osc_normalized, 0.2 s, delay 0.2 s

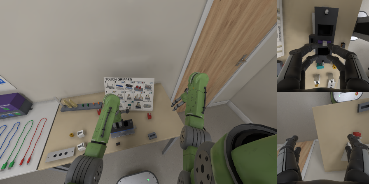R 461 -420 201, 0 0 -100, 10 99 0, 126, tips 18 -74 147, 18 74 147, -18 74 147, -18 -74 147. L 474 55 120, -2 1 -100, -100 -4 2, 22, tips 18 19 147, 18 -19 146, -18 -19 147, -18 19 147. Base. Camera 111 -18 823, 66 -14 -74, -21 -98 0

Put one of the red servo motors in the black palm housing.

[0.002, 0.001, -0.001, 0.000, 0.000, 0.000, -1.00, 0.000, 0.000, 0.000, 0.000, 0.000, 0.000, 0.000, 0.000, 0.000, 0.000, 0.000, 0.000, 0.194, 0.175, 0.016, 0.011, -0.011, 0.455, 0.60, 0.000, 0.000, 0.000, 0.000, 0.000, 0.000, 0.000, 0.000, 0.000, 0.000, 0.000, 0.000, 0.000, 0.000, 0.000]
